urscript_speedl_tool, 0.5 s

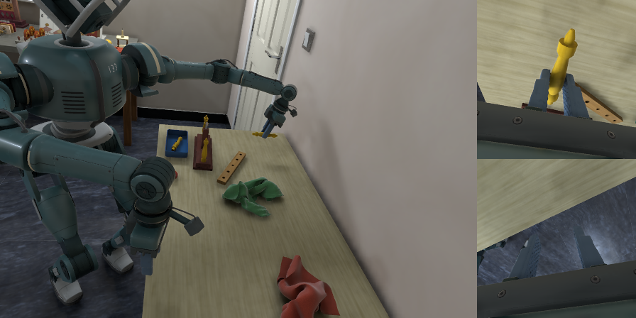R -88 541 414, 0 100 0, -6 0 -100, 46. L 221 612 1173, -29 95 -5, 18 0 -98, 19. Base. Camera 696, 9 54 84, 98 -17 0

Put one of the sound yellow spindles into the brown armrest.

speedl(in_tool([0.000, 0.000, 0.000, 0.00, 0.00, 0.00]), a=5) # right
rq_move(149) # right
speedl(in_tool([0.000, 0.000, 0.000, 0.00, 0.00, 0.00]), a=5) # left
rq_move(254) # left
set_base([-0.005, -0.018, 0.163])
